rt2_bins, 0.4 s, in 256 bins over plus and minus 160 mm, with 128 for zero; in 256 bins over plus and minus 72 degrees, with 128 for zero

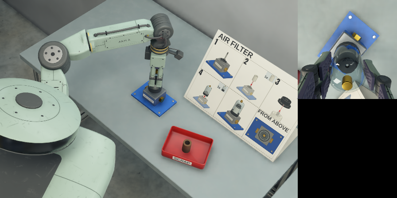R 742 -140 982, 0 0 -100, 98 22 0, 49. Base. Camera -441 -416 2341, 61 15 -78, 31 -95 6

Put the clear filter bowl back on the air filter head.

0 128 128 122 128 128 128 169 128 128 128
